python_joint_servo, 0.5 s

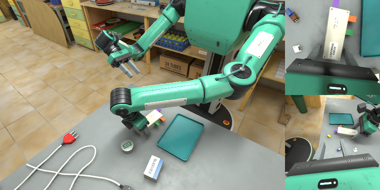R joints 45 19 -22 93 -90 97 -64, 601 -66 152, -14 82 -55, 93 30 21, 45. L joints 78 11 -78 46 -94 104 -142, 711 110 19, -33 -1 -94, -3 100 0, 68. Torso joints 574. Camera 942 447 560, -44 -60 -67, -77 64 -6
right.servo_j([0.784, 0.326, -0.388, 1.631, -1.577, 1.692, -1.119])
right.gripper.move(0.045)
left.servo_j([1.356, 0.190, -1.359, 0.810, -1.641, 1.809, -2.485])
left.gripper.move(0.068)
torso.move(0.574)

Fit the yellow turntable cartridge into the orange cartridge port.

left.servo_j([1.355, 0.191, -1.360, 0.813, -1.641, 1.809, -2.484])
left.gripper.move(0.009)
